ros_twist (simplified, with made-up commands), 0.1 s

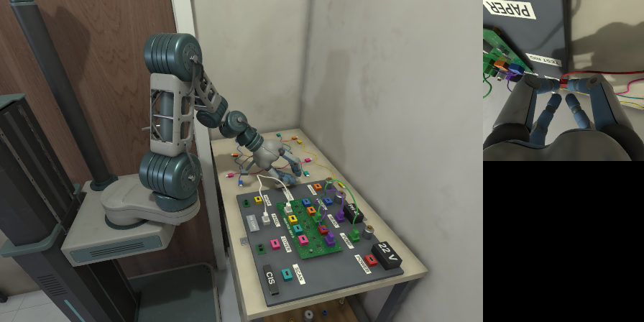R 574 21 55, 69 -25 -68, 56 78 29, 21, tips 0 -22 157, 21 0 157, 0 18 156, -18 0 156. Base. Camera 295 -598 562, 14 82 -56, 98 -20 -5

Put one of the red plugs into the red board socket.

twist: {linear: {x: 0.002, y: -0.004, z: -0.051}, angular: {x: -0.10, y: -0.02, z: 0.09}}
gripper: {position: 0.019}
thumb: {thumb_x: 0.000, thumb_y: 0.000, thumb_z: 0.000}
index: {index_x: 0.000, index_y: 0.000, index_z: 0.000}
middle: {middle_x: 0.000, middle_y: 0.000, middle_z: 0.000}
ring: {ring_x: 0.000, ring_y: 0.000, ring_z: 0.000}
cmd_vel: {linear: {x: 0.000, y: 0.000}, angular: {z: 0.00}}
